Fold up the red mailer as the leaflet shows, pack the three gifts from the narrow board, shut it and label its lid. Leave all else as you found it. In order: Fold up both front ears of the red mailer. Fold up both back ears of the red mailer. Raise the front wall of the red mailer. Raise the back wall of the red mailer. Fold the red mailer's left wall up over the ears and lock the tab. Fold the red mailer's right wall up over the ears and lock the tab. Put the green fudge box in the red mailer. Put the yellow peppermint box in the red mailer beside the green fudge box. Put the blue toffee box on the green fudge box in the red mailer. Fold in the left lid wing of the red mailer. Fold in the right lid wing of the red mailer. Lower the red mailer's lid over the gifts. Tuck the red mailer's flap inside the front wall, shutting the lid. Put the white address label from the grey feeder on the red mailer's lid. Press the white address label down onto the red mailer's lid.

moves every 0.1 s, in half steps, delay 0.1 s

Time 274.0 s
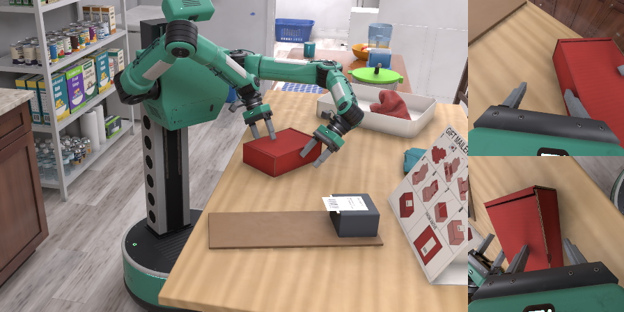C525 R536697701533586462442550564072e462596671 L570700664435571474462500593080e600653772

R464396497503500502500 L505478494
R438416485506500505500e413464475 L504480498
R414446471508500506500 L504482501
R400472463509500507500 L505482504
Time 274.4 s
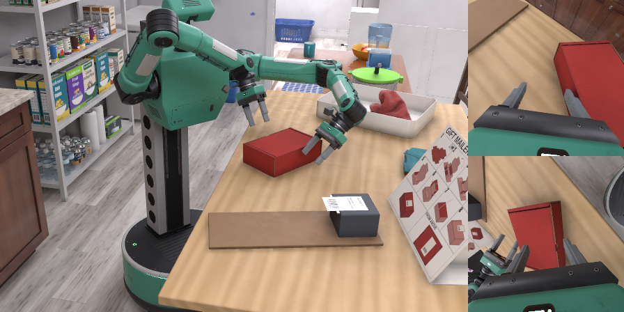C525 R527678700532588465441548565072e447588668 L571696663435571474462500593080e600652771

R392490459510500510500 L505480506
R391496458510500510500e390516450 L507480508e500488503
R391498458510502510500e385520456 L505480509
R389498457510502510500e378528458 L505480509
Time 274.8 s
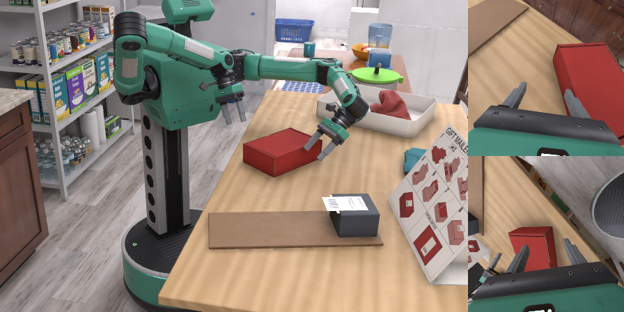C525 R505675691527592471438539568072e424588658 L573693665435571473462500593080e600650772

R391498458510500510500e374538463 L504482511
R392498456511500511500e371544470 L505482509
R392498456511500511500e369552479 L504482511
R391498458510502510500e369560486 L504480511
